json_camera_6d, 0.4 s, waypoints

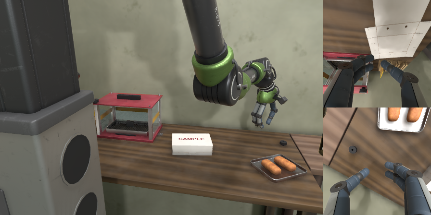R 416 60 967, 2 94 33, -88 17 -44, 34, tips 0 -26 145, 12 25 147, -12 25 147. L -365 40 941, 8 69 72, -97 -11 21, 15, tips 0 17 145, 12 -15 147, -12 -15 147. Base. Camera 488, -2 -94 -33
{"right": {"position": [0.416, 0.060, 0.967], "rotation": [0.471, 0.280, -0.836, -0.882, 0.169, -0.440], "gripper": 0.034, "thumb": [0.000, -0.026, 0.145], "index": [0.012, 0.025, 0.147], "middle": [-0.012, 0.025, 0.147]}, "left": {"position": [-0.365, 0.040, 0.941], "rotation": [-0.219, 0.715, -0.664, -0.973, -0.107, 0.206], "gripper": 0.015, "thumb": [0.000, 0.017, 0.145], "index": [0.012, -0.015, 0.147], "middle": [-0.012, -0.015, 0.147]}, "base": [0.000, 0.000, 0.000]}

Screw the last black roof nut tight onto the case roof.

{"right": {"position": [0.416, 0.060, 0.967], "rotation": [0.472, 0.280, -0.836, -0.882, 0.169, -0.440], "gripper": 0.034, "thumb": [0.000, -0.026, 0.145], "index": [0.012, 0.025, 0.147], "middle": [-0.012, 0.025, 0.147]}, "left": {"position": [-0.365, 0.040, 0.940], "rotation": [-0.219, 0.715, -0.664, -0.973, -0.107, 0.206], "gripper": 0.015, "thumb": [0.000, 0.017, 0.145], "index": [0.012, -0.016, 0.147], "middle": [-0.012, -0.015, 0.147]}, "base": [0.000, -0.080, 0.002]}
